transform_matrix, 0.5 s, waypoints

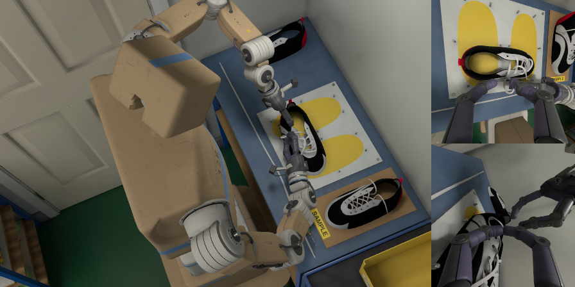R 363 89 91, 24 97 -5, 29 -2 96, 0, tips 0 -8 131, 0 5 132. L 379 123 126, 25 -32 -92, 4 -94 34, 21, tips 0 19 146, 0 -18 146. Base. Camera 51 -580 1660, 5 43 -90, 92 -37 -12
right matrix: -0.927 0.289 0.239 0.363 0.242 -0.025 0.970 0.089 0.286 0.957 -0.047 0.091; gripper: 0.000; thumb: 0.000 -0.008 0.131; index: 0.000 0.005 0.132
left matrix: 0.969 0.038 0.246 0.379 0.118 -0.941 -0.318 0.123 0.219 0.337 -0.916 0.126; gripper: 0.021; thumb: 0.000 0.019 0.146; index: 0.000 -0.018 0.146
base: 0.000 0.000 0.000

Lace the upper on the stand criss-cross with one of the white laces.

right matrix: -0.901 0.341 0.269 0.370 0.268 -0.053 0.962 0.091 0.342 0.939 -0.044 0.083; thumb: 0.000 -0.001 0.127; index: 0.000 -0.006 0.125
left matrix: 0.969 0.038 0.246 0.379 0.117 -0.941 -0.317 0.123 0.219 0.336 -0.916 0.126; thumb: 0.000 0.019 0.145; index: 0.000 -0.019 0.146
